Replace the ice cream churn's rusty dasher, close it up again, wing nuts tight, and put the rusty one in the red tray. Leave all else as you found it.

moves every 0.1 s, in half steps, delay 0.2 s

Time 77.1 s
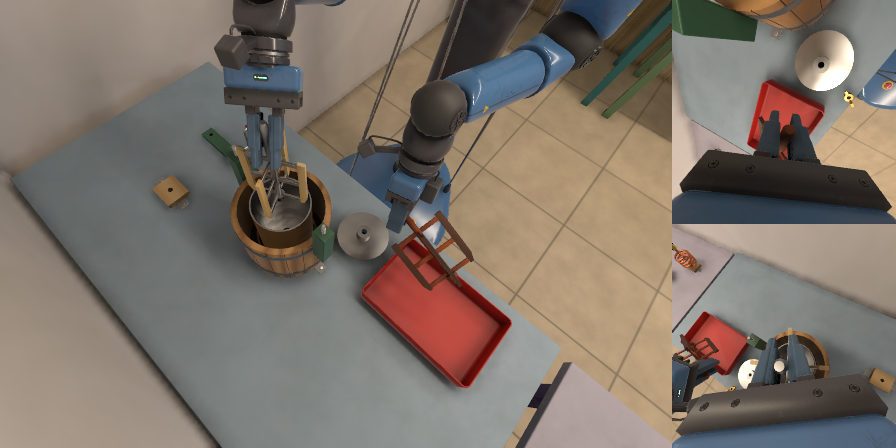C565 R480601320496576436400500506016e514584426 L537642314495594466555531577016e605590381

L545558439489514467500
L538558446492512467500
L528554459494512468500
L517548471493510474500
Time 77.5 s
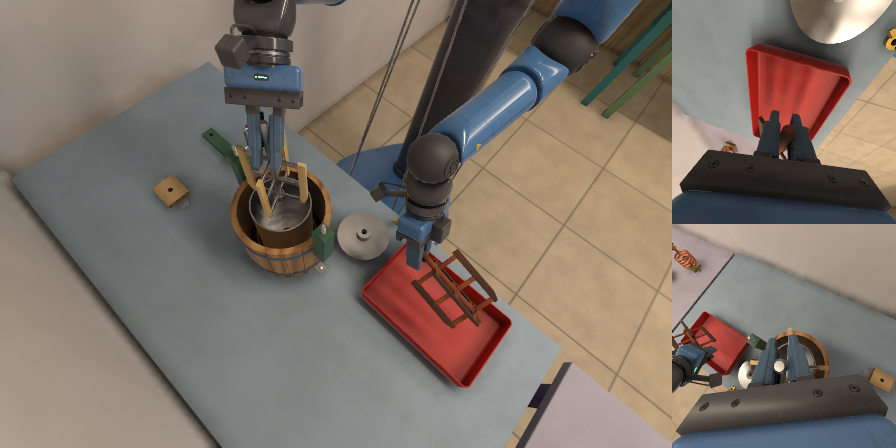C565 R480600320496576436400500506016e514584426 L549656301513590458570521568016e601590377

L509538486495506486500
L502526496498502494500
L500512500
L498500501
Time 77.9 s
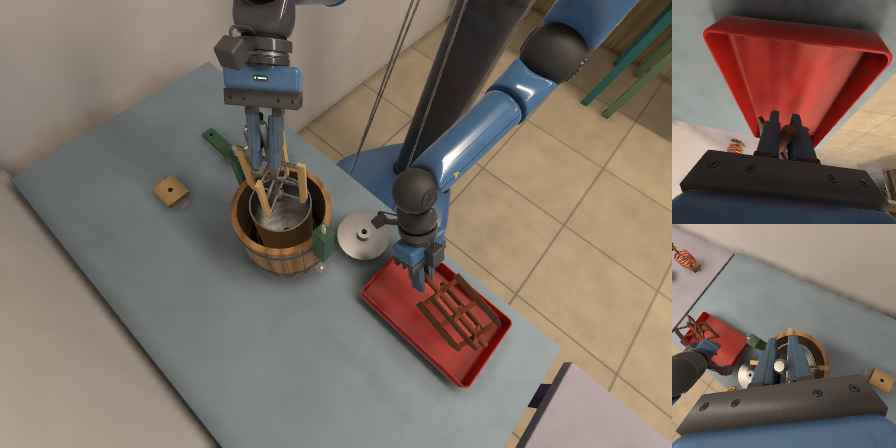C565 R480601320496576436400500506016e514584426 L554667294526585454578510562016e594589371

hold
hold
L500498500499500498500
hold
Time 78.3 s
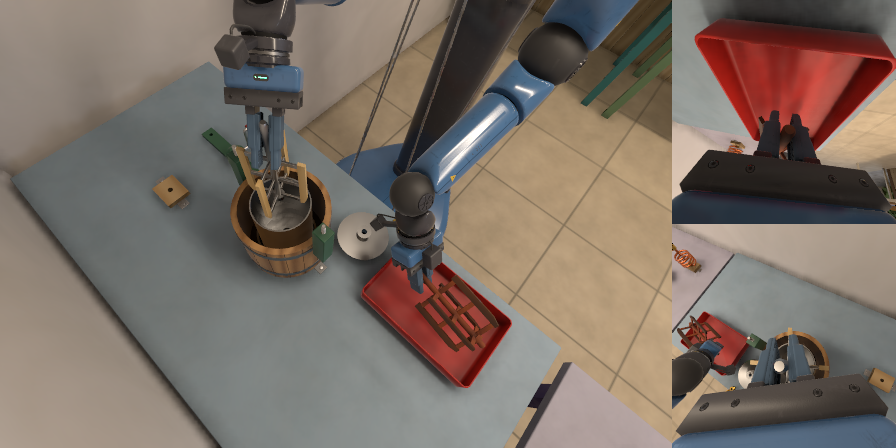C565 R480600320496576436400500506016e514584426 L554669294527585454578509562016e593588371

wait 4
R501498502
hold
hold
R500510503 L501506502
R500526503501498502500 L503516503499500498500
R500546503 L503524503
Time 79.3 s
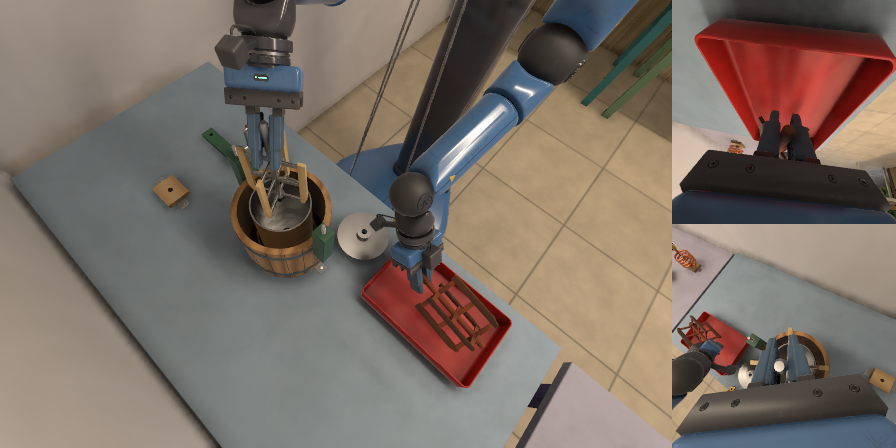C565 R480601320496576436400500506016e514584426 L554669294527585454578509562016e593588370

R501560502 L501530502
R501566502 L501532502499500498500
R501566502 L500530500
R500566503 L501524502
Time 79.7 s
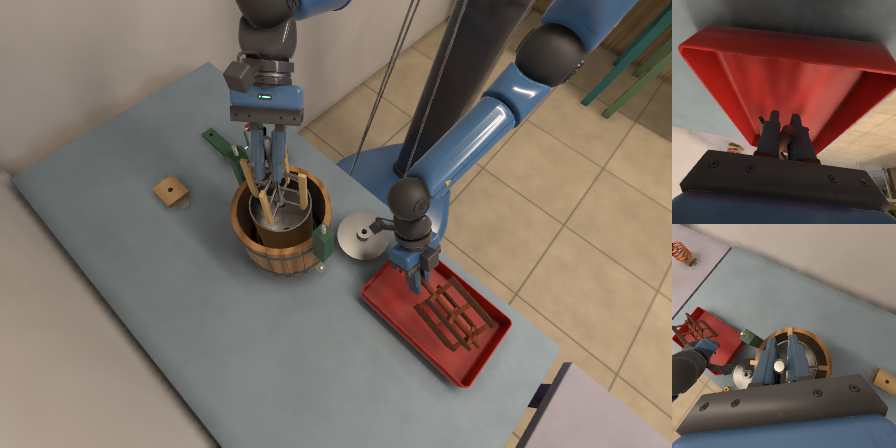C565 R480610320496577436400499505016e515585428 L554674294527584454578509562016e591588369

R500566503 L501518502
R500566503 L501510502
R501564502
R501558502
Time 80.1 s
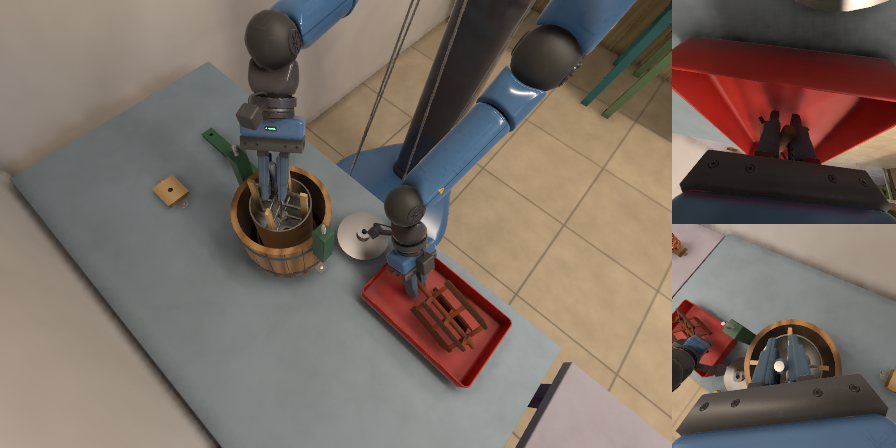C565 R480625320496577436400499505016e516586431 L554680294528584454578509562016e588587366

R501550502
R500536503
R500524503500500500517 L500500500500500500517
R501512502
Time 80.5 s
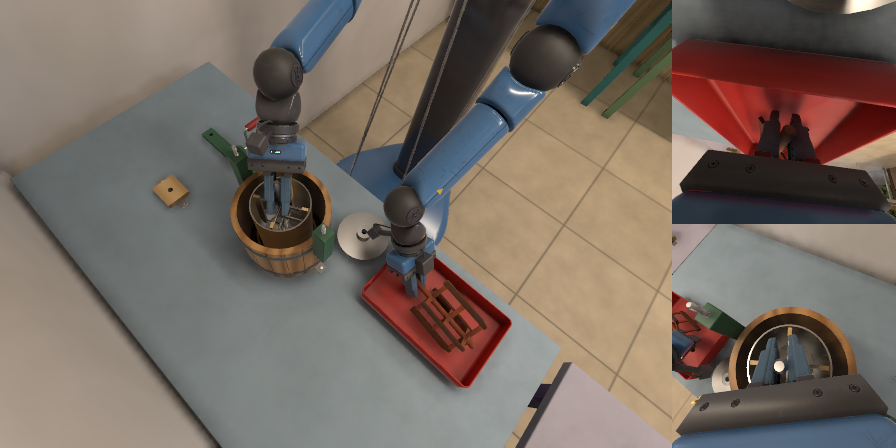C565 R480639320496577436400499505016e516586430 L554681294528584453578508562016e588587366

R501504502
hold
hold
hold
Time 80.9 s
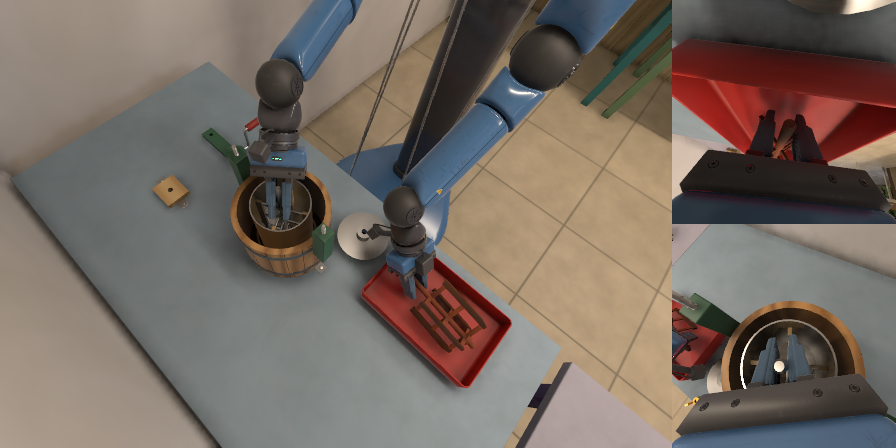C565 R480643320496576436400499505016e515585430 L554681294528584453578508562033e587587365

hold
hold
R499488508 L495486507
R500476518 L492472515
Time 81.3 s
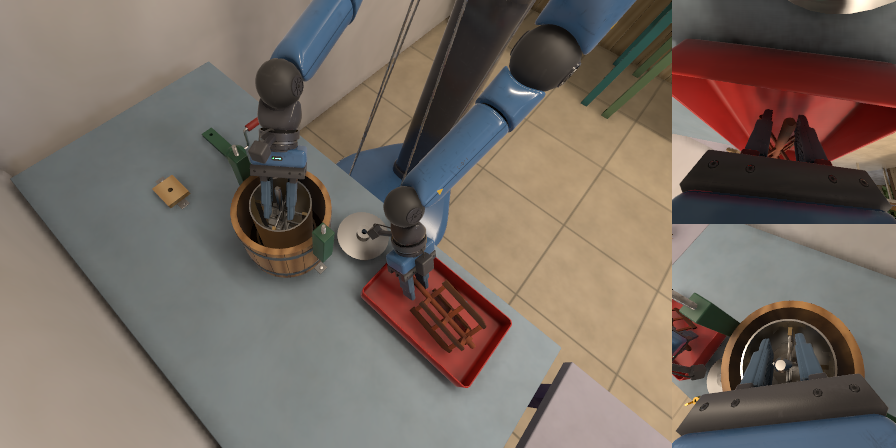C565 R480643321496577436400499505033e515585430 L554681294528584453578508562033e587587366

R502462533 L489458523
R503448546 L485450529501500502500
R502446557506500500500 L487454530501494510500
R500458564511502501507 L491464526503486519503
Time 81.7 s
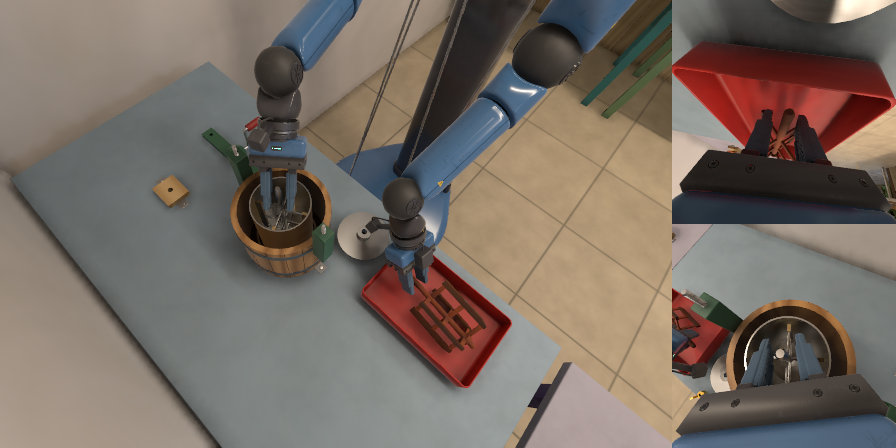C565 R480638324496577436400499505033e517587434 L553675297528584453578508562033e591588369

R493486580521504503500 L497476524505482524500
R485516595530506503517 L503482524508480527508
R474536597531506505500 L504488526511480530500
R463548594530506503522 L504494526511480530511
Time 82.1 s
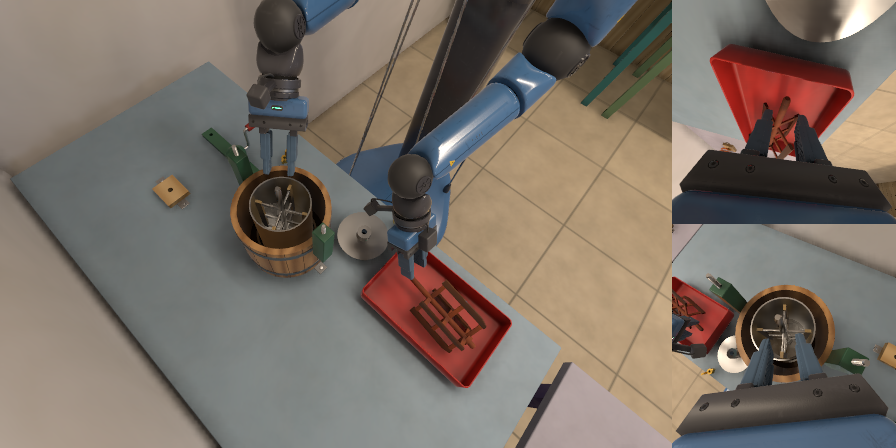C565 R480629339495582443400498506033e521589443 L550667303521588458571516568033e597589375

R453554589528506502500 L501496528509480529500
R445554583530504501508 L497498527511480528504
R436548575530504498500 L494500527512480529500
R426542567527504495500 L491502526512480529504
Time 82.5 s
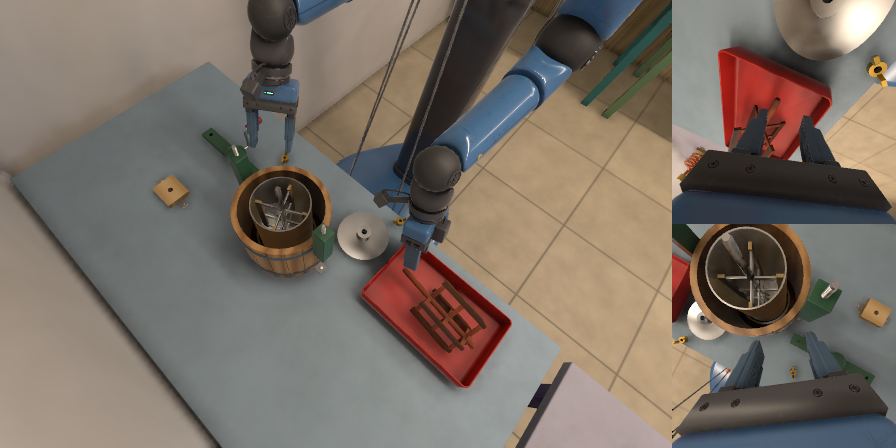C565 R472639360491592462401494510060e522590448 L551665309506594467555525580045e605590381

R418538558526504493500 L487502527512480529500
R416536550525504492500 L483500529512480529500
R425538536526504490500 L481500530511480528500
R440542526525504492500 L478502530511480528500
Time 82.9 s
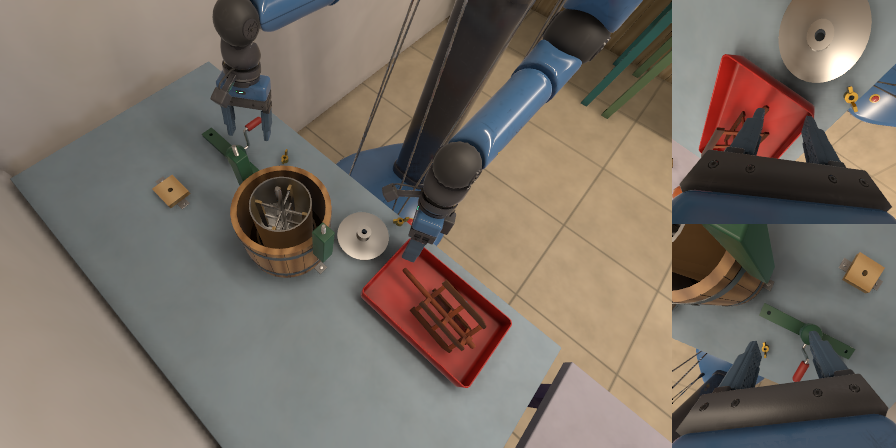C565 R457649375494598482401496511068e516588444 L549665315489596476536527589053e609590386

R467536513517502495500 L475504530514480528500
R490528504 L473502527514478528500
R500514500503500500500 L471502525515478527500
L470502526517480528500
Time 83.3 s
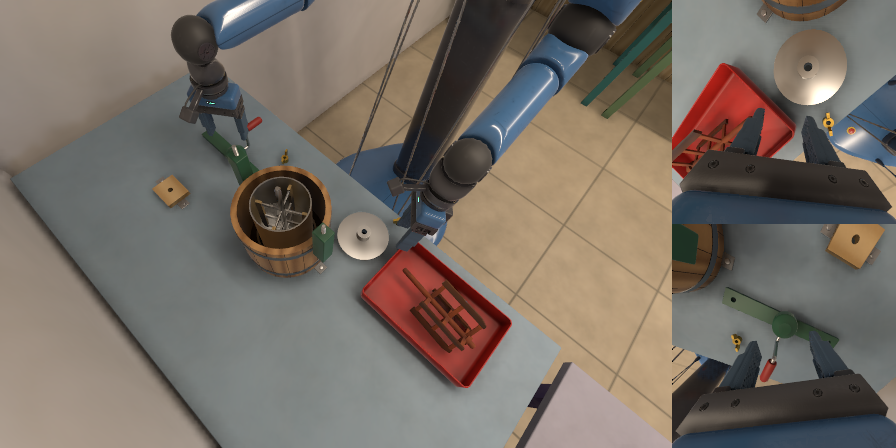C565 R444658382500600499401500513068e503584434 L544666322472594482516523596053e613589390

L467504523517482528500
L467506521515482527500
L472508514515484524500
L478510508516486521500
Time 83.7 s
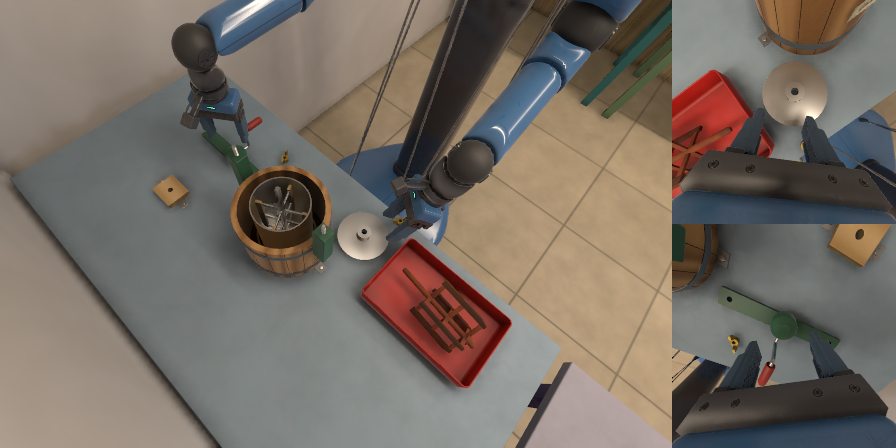C565 R444659382500600500401500513068e502583433 L538667327455588487496512599053e614589391

L481512503511492512500
L487512501505498506500
L493508501
hold
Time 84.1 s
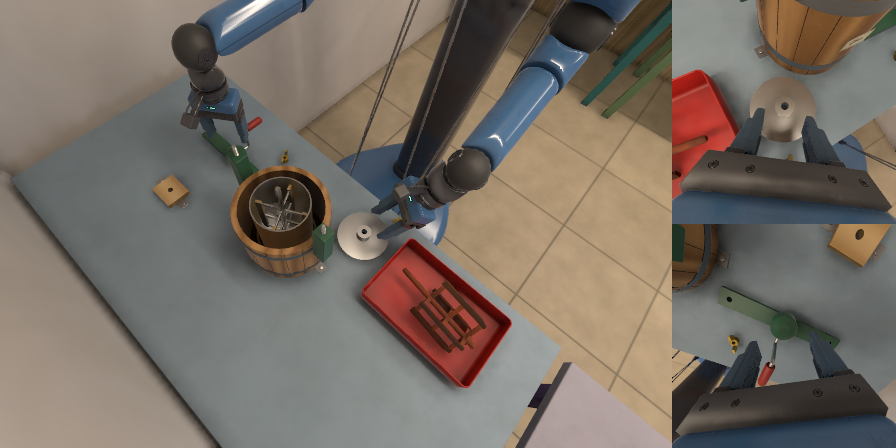C565 R444659382500600500401500513068e502583433 L532669329444582491485501599053e613589390

hold
hold
hold
R500510500 L493508498
R501522502 L483520496
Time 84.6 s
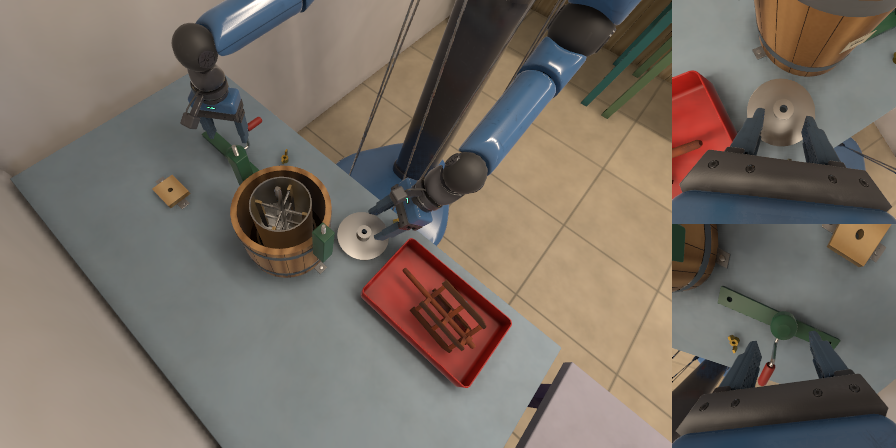C565 R444659382500600500401500513068e502583433 L531670329443582492485500599053e613589390

R501534502 L476530494
R500542500 L475536496499498498500
R500546500 L478532496
R500544500 L483524496500500500500
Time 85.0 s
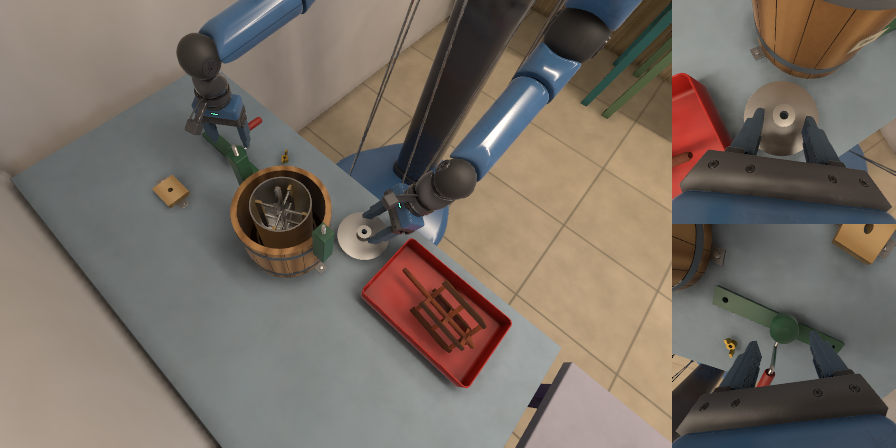C565 R444665382500600500401500513068e501583433 L528675328443582491485500599053e610590386

R500544500 L492512499
R500542500
R500534500
R500524500
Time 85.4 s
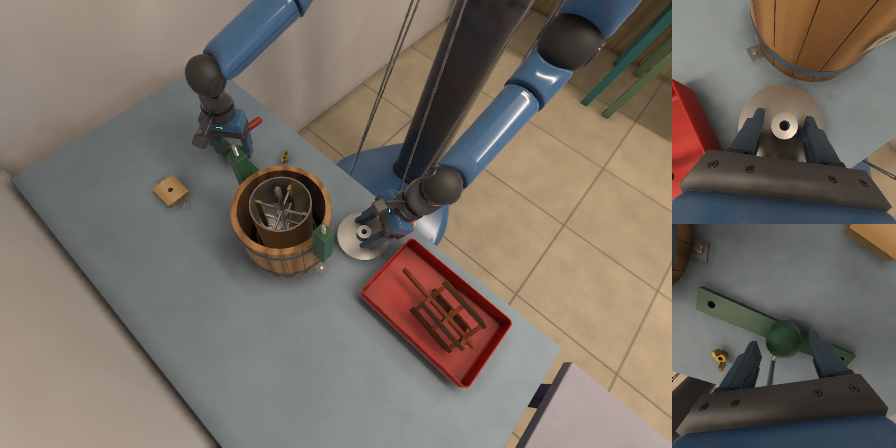C565 R444676382500600500401500513068e498581429 L524680328443582491484500599053e606590382

R500512500
R500504500
hold
R501498502500500500460 L500500500500500500460
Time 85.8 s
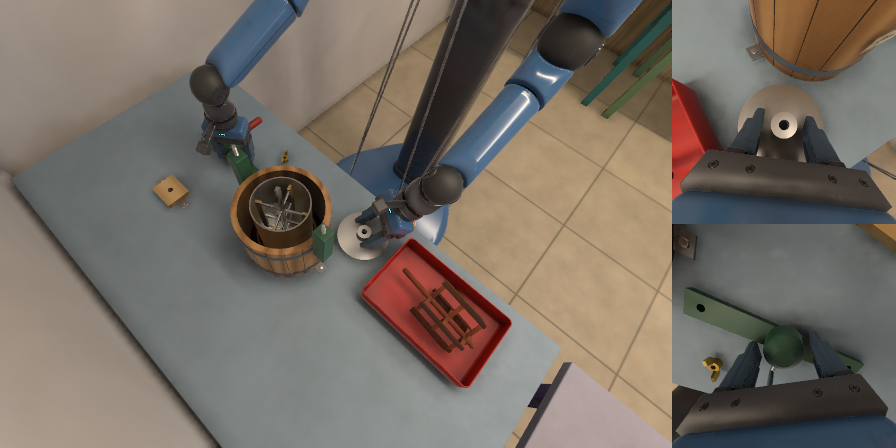C565 R444680382500600500401500513068e494579427 L524680328444582491484500599053e606590382

R501498502500500500460 L500500500500500500460
R500500500500500500460 L500498500500500500460
hold
R500500500500500500460 L500500500500500500460
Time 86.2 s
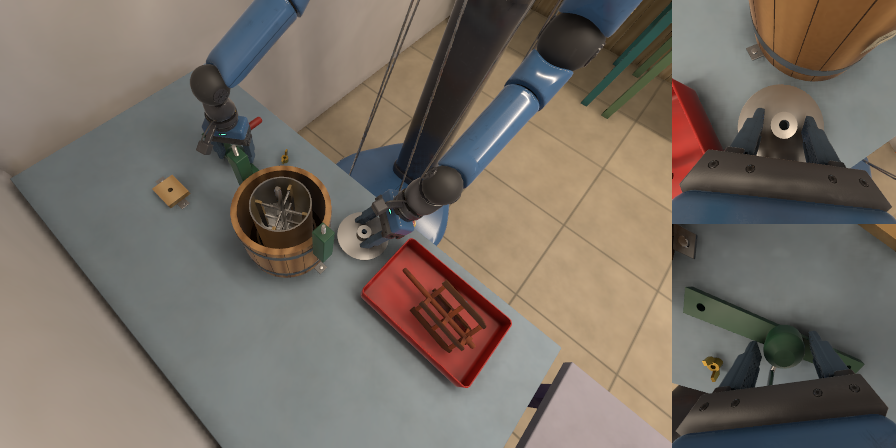C565 R444680382500600500401500513066e495579427 L524680328444582491484500599049e606590382

R500500500500500500490
R500500500500500500490
R500500500500500500490
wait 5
L500486500
L503468500
L513440502498500501500
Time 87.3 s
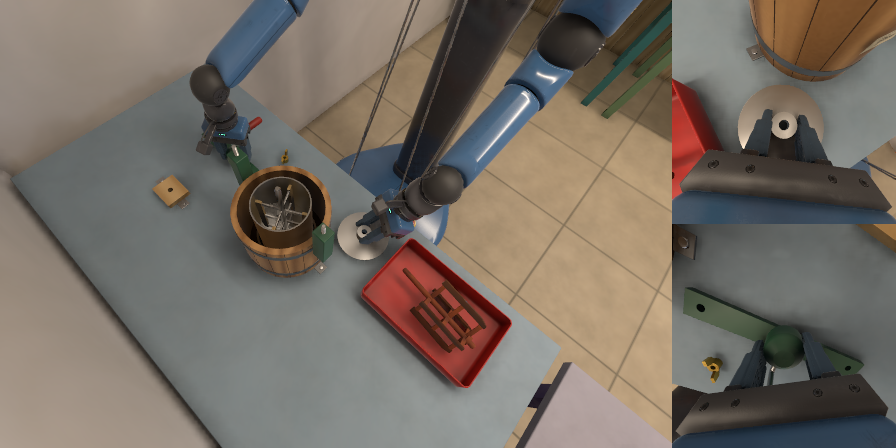C565 R444680382500600500401500513051e494579426 L524679328444582491485500599033e606590382

L524416506
L525402507500500503500
L519396507500500503500
L504392507498500501500
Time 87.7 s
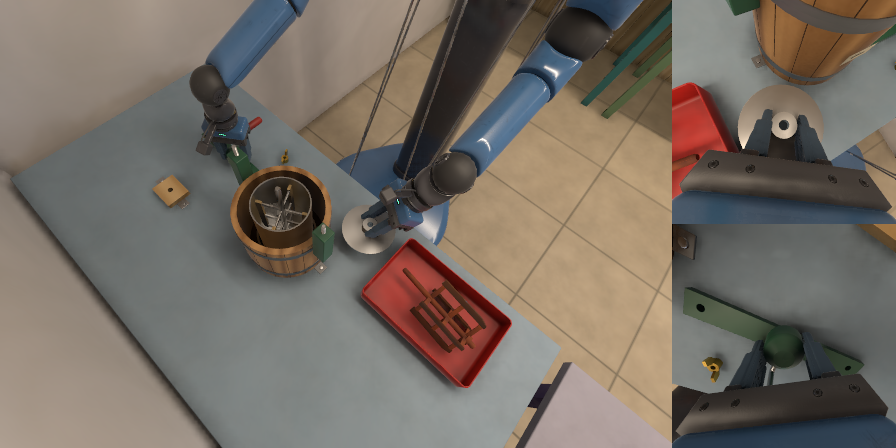C565 R444680382500600500401500514051e494579426 L527667329443582491485501599033e612590388

L486392505498500501500
L464398502
L446406499
L431414497
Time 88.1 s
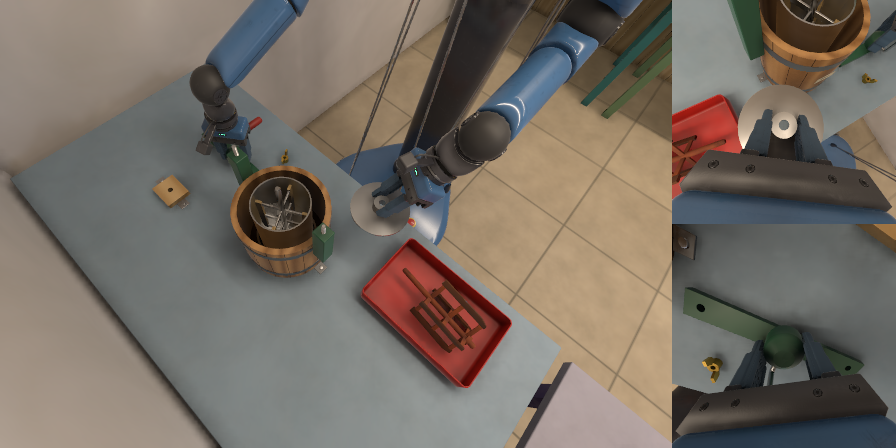C565 R444680382500600500401500514051e494578426 L529644330442581490484501599033e617589394

L418424495
L410436494
L406446492500500500500
L401456491
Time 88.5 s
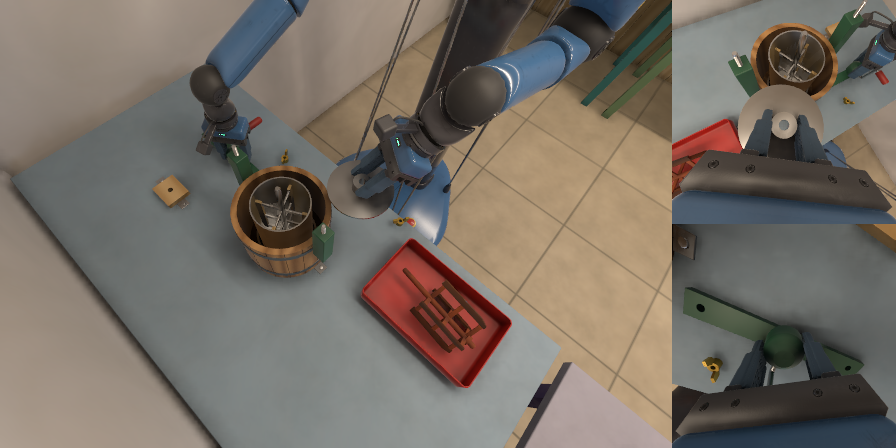C565 R444680382500600500401500514051e494579426 L514625330442581490484501599033e610590385

L397466492502500499500
L401482491
L411498493
L444514496500500500500
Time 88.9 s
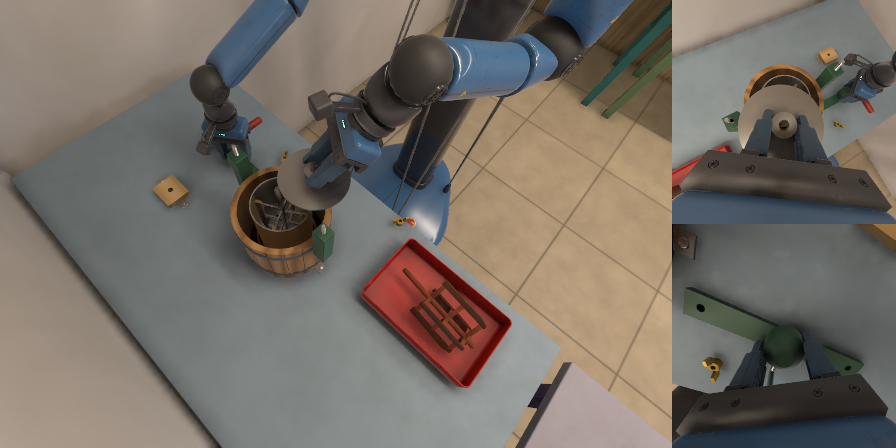C565 R444680382500600500401500513051e494579427 L492616328443582490484501599033e592589374

L476522497
L496516498
hold
hold
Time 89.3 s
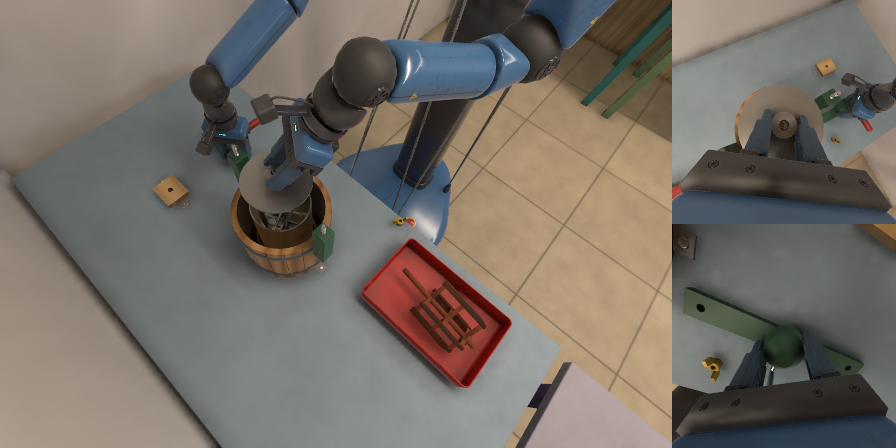C565 R444680382500600500401500513051e495579427 L479618327444582491484501599033e581586369

hold
hold
L500514500
L500530500
L500548500
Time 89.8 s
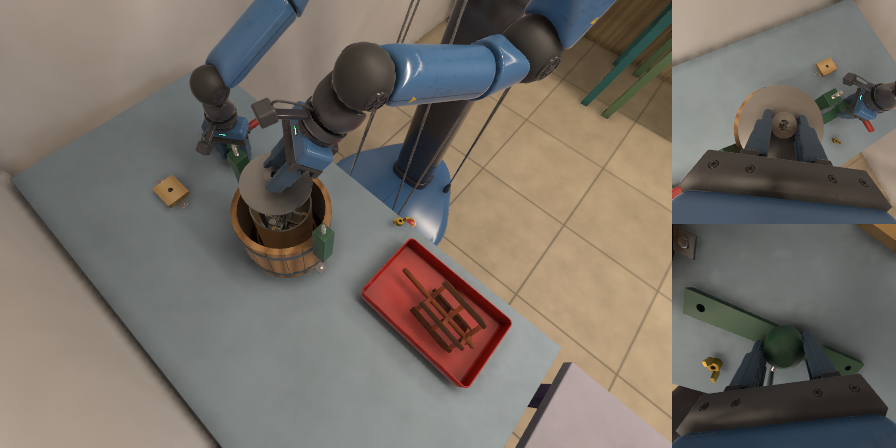C565 R444680382500600500401500514051e494579427 L479619327444582490484501599033e582586369

L500556500
L501556502
L501550502
L501538502
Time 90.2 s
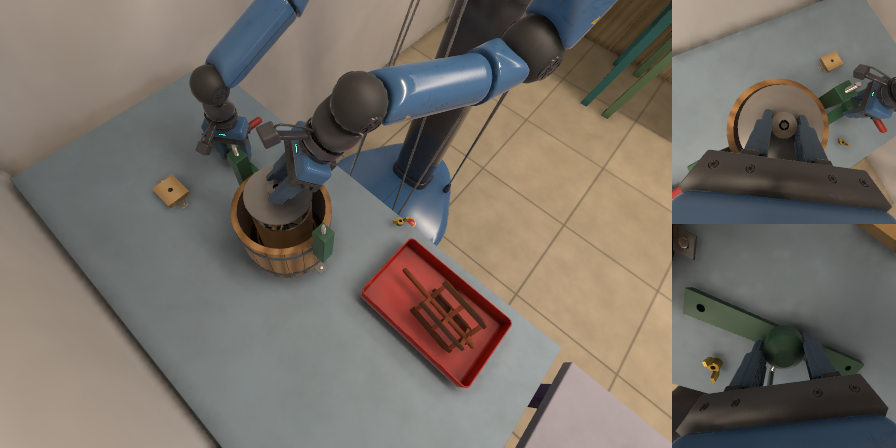C565 R444680382500600500401500514051e494579426 L479630327444582491484501599033e582586370

L501524502502502499500
L501510502
L503506500500500500500
hold
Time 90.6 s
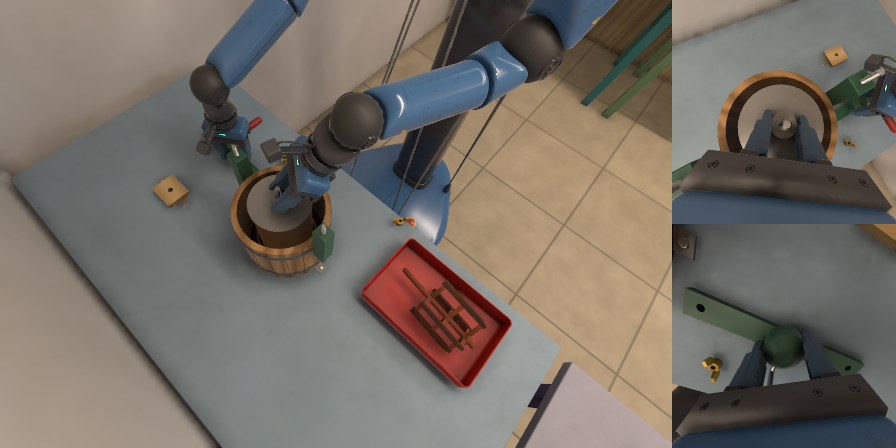C565 R444680382500600500401500514051e494578426 L479637327444582491485500599033e582586370

hold
L501504502502500499522
hold
hold
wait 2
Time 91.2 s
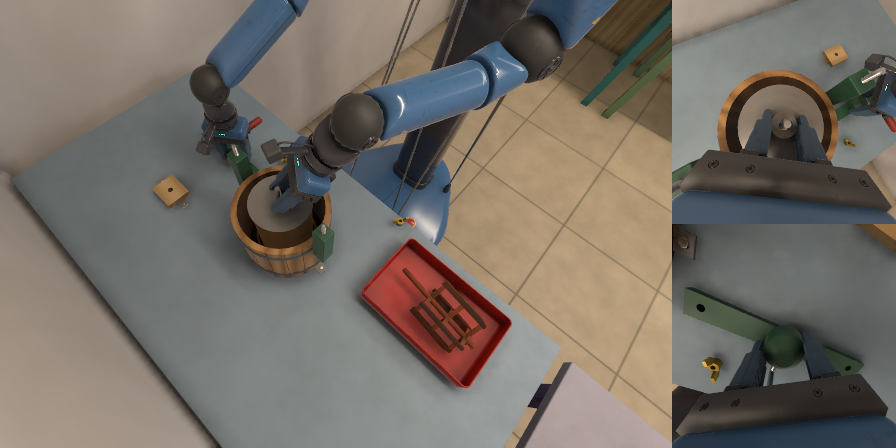C565 R444680382500600500401500514051e494578426 L479637327443582491485500599033e582586369

hold
R501496502 L502498499
R501486502 L508488501
R500468500 L520474504
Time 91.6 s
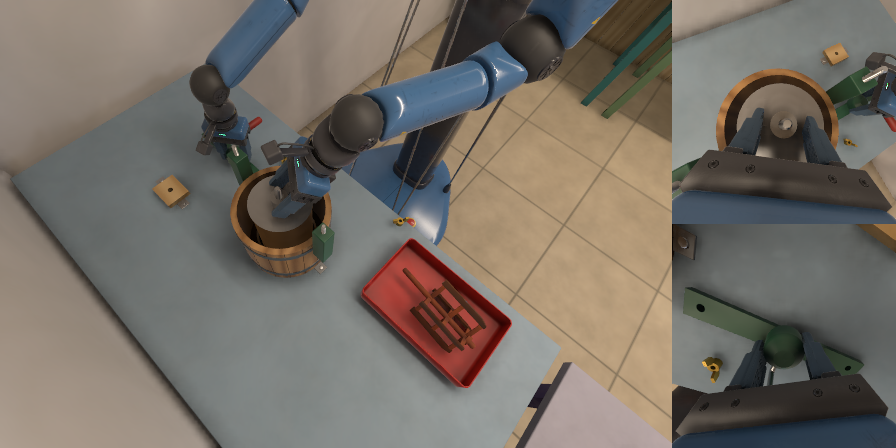C565 R444680382500600500401500514051e494579427 L479638327444582492485500599055e582586369

R501438502498500501500 L536464508499498496500
R515410511 L555466511498498491493
R531402523494500502500 L578492516497498487500
R545406527491500502500 L595524520497496484487
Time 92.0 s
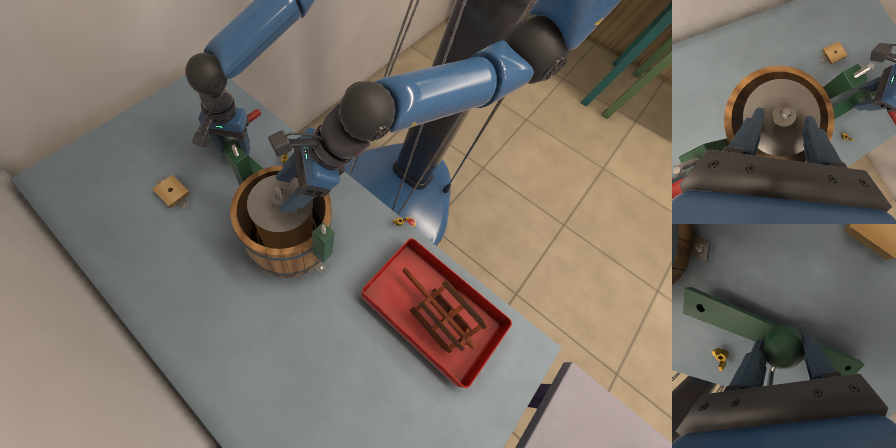C565 R444672382500600500401500513051e499582431 L484632328446584491484500599055e586587371

R559414525493502501500 L599546522498496483500
R566418511493500501500 L598556521501496483494
R569422490494500502500 L598560518503498482500
R566424466494500502500 L598562515503498479500
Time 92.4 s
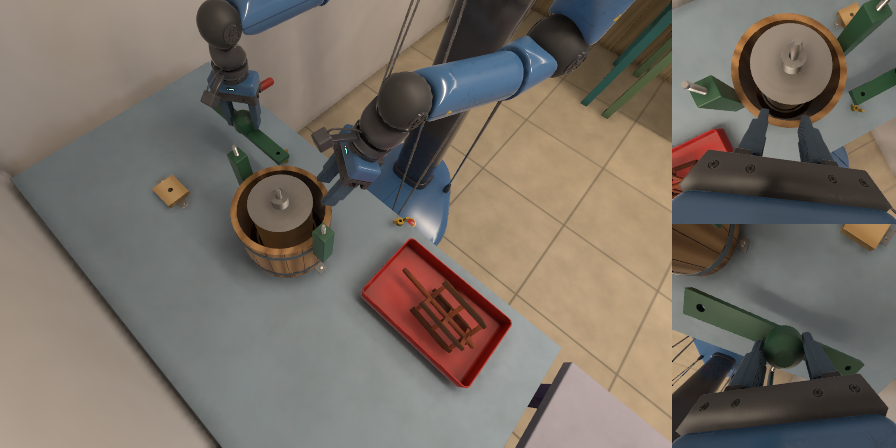C565 R456652388499600494401499514051e514588443 L504638332456589488482504598037e598590377

R557426447 L598562515504498478500
R550428432 L600560516507498475500
R541432422 L600562514509498471500
R535436416502500499500 L596564512511498470497
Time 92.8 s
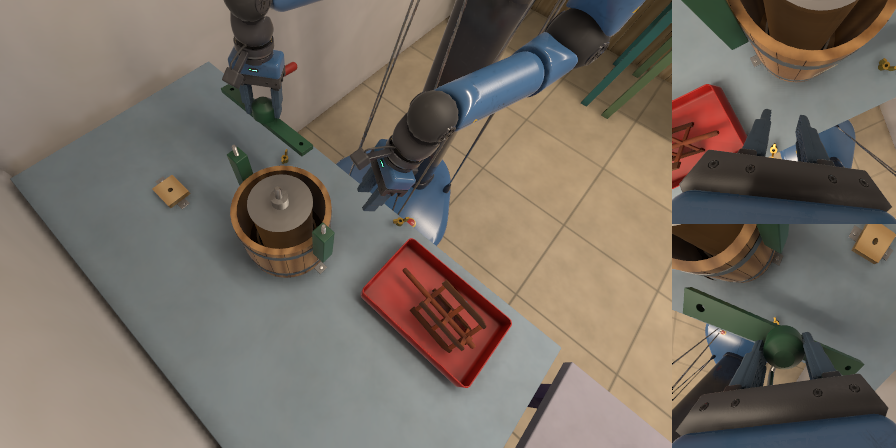C565 R469637380497600492401499514051e521589448 L526652335471595491481504598036e609590384

R528438411 L584570511511498470500
R523442408502500499500 L569572509511498470500
R519444406504500499500 L538558504507498481500
R515446405504500499500 L514538501503500492500
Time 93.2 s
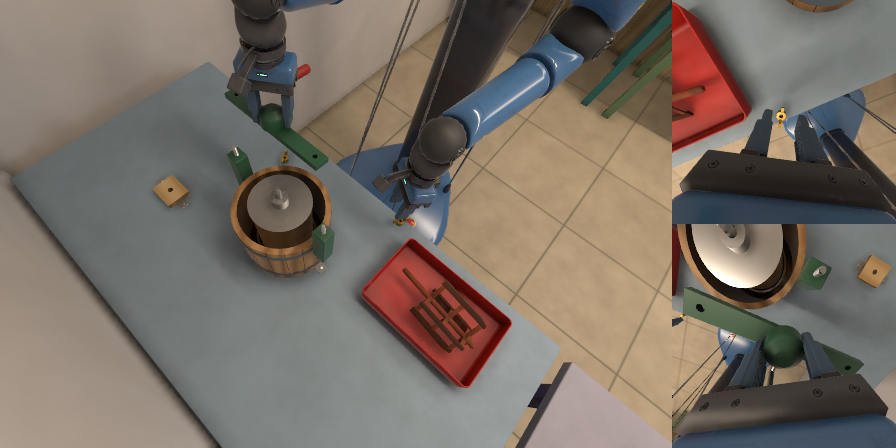C565 R476624362498600493401499514051e516587436 L546667338493600498480501598033e612590387

R513452403504500499500 L503518500500500497500
R512460404504500499500
R509472413504500499500
R506488425504500499500 L501498502
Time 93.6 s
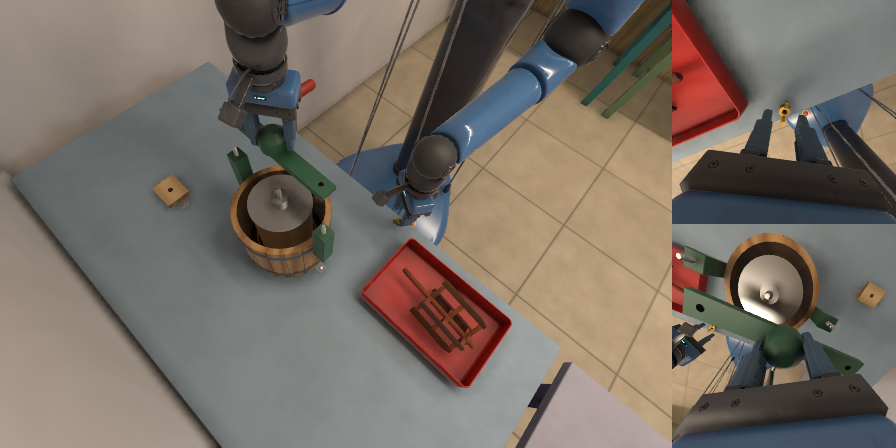C565 R479614341499600497401499514051e510579416 L549674338500600500480500598033e609590384

R503506452
R500516482
R500510497
R500500503
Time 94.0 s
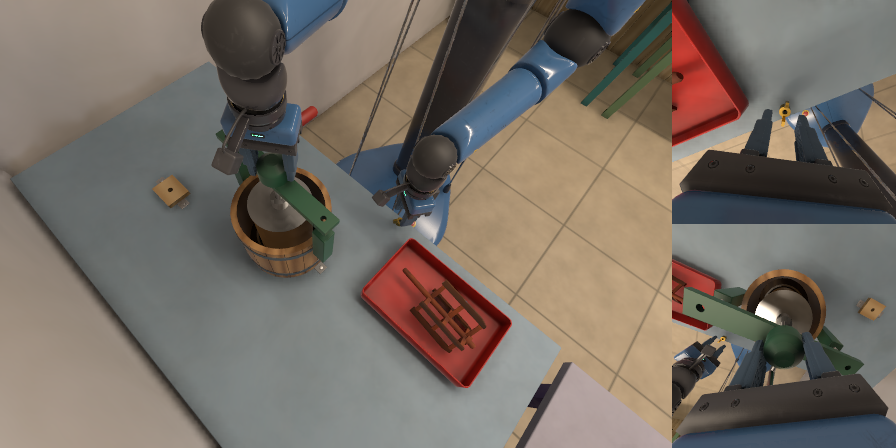C565 R480615327500600500401500514051e508569401 L549674338500600500480500598033e609590384

hold
hold
hold
hold
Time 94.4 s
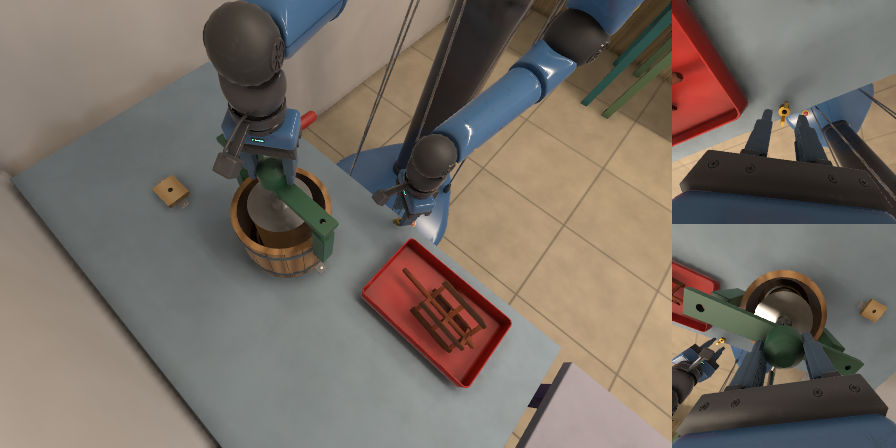C565 R480616327500600500401500514051e507569401 L549674338500600500480500598033e609590384

R501494502
hold
hold
hold
R503496503502498499500
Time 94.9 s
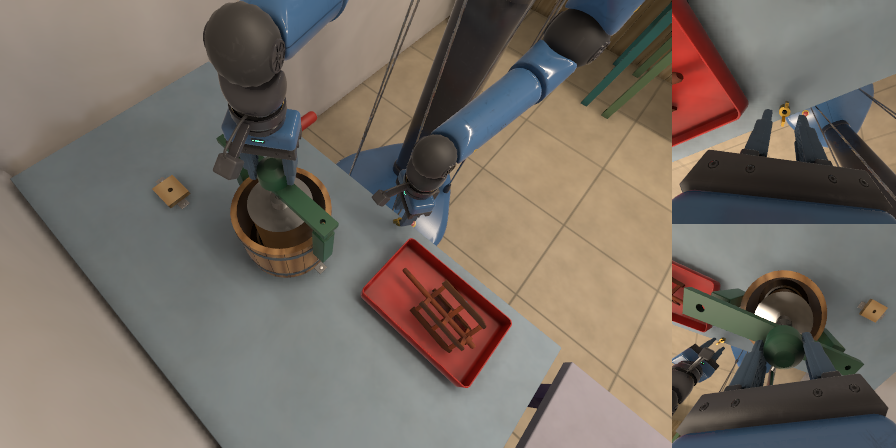C565 R480616327500600500401500514051e508569401 L549674338500600500480500598033e609590384

R505500503
R503504503
R501506502
R501508502
R501512502
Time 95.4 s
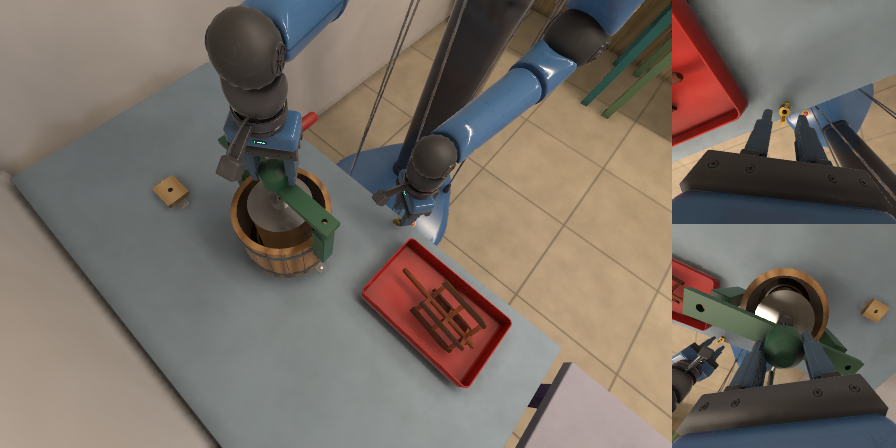C565 R480617327500600501401500514051e508569402 L549674338500600500480500598033e609590384

R501518502
R501518502
R501512502
R501506502
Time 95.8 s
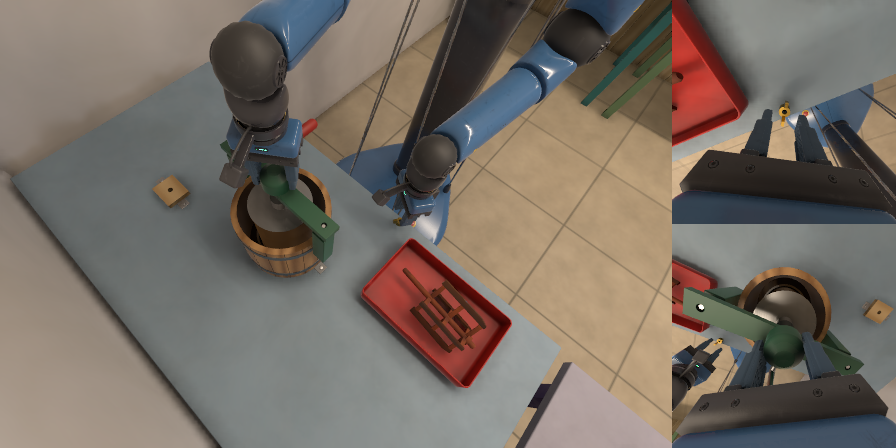C565 R480622327500600500401500514051e508570402 L549674338500600500480500598033e609590384

R501500502
hold
hold
R501498502500500500517
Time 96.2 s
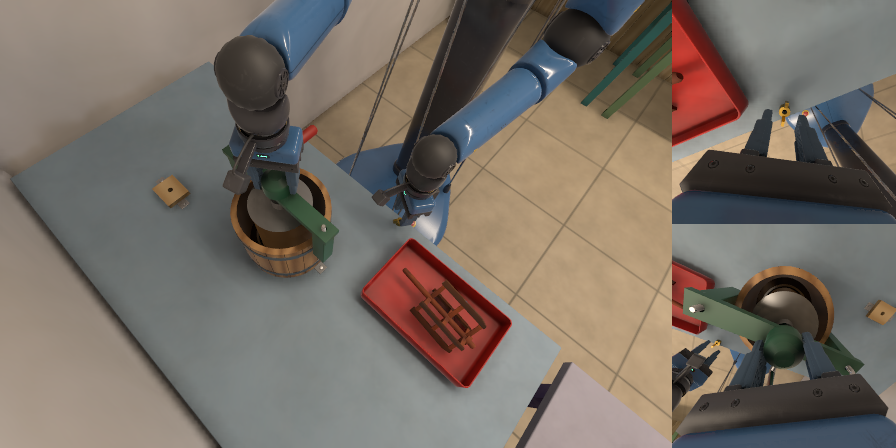C565 R480625327500600501401500514051e508570402 L549674338500600500480500598033e609590384

hold
hold
hold
hold
hold
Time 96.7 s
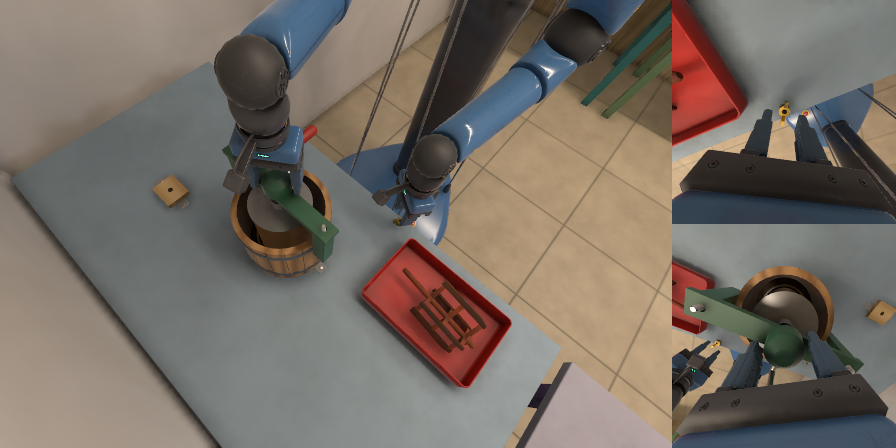C565 R480624327500600500401500514068e508570402 L549674338500600500480500598033e609590384

R500494500
R500478500
R500456500
R500432500
R490416501496500501500
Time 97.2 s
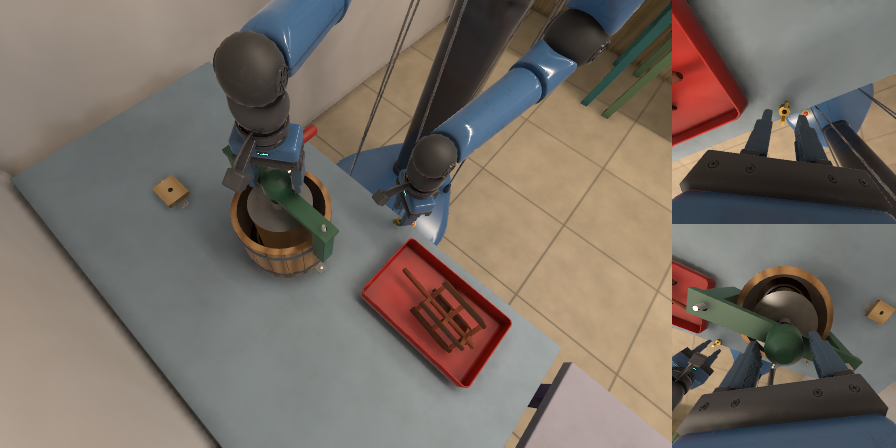C565 R480622327500600501401500514068e508570402 L549674338500600500480500598033e609590384

R473406502487502503500
R451418505478502506497
R432444507473502508500
R419472510468502509500
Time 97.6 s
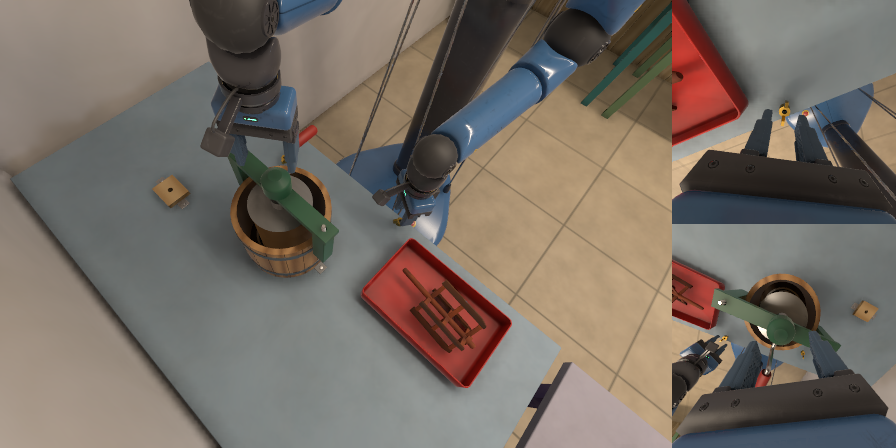C565 R478605327499600496401499514068e506569402 L549674338500600500480500598033e609590384

R414494514464504510496
R415516521461504510489
R417532527463502509500
R423548533465502509494
